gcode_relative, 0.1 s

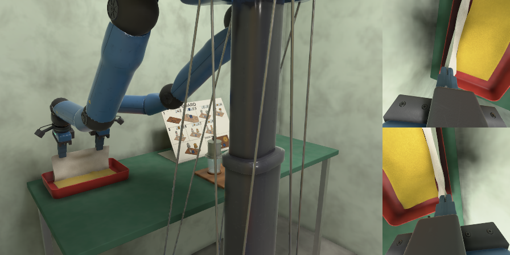R 676 7 124, 33 -5 -94, 93 -15 34, 2. L 702 164 126, 33 -5 -94, -93 15 -34, 2. Base. Camera -522 665 552, 67 -70 -26, -73 -69 -1

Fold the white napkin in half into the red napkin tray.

T1 G91 G1 X-5.8 Y0.7 Z-3.0 A0.0 B0.0 C0.0 S0.0
T2 G91 G1 X-5.3 Y0.8 Z-3.4 A0.0 B0.0 C0.0 S0.2
